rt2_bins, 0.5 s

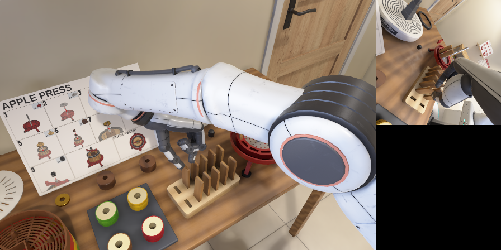R 548 310 143, -33 -16 -93, 45 -89 0, 4, tips 21 48 176, 22 85 178, 9 62 106, -14 57 94, -30 55 85. Base. Camera 95 372 711, 72 -11 -69, -15 -99 0

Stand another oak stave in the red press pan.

0 127 130 109 128 128 128 247 128 128 128 128 128 128 128 128 128 128 128 128 128 128 128 128 128 128
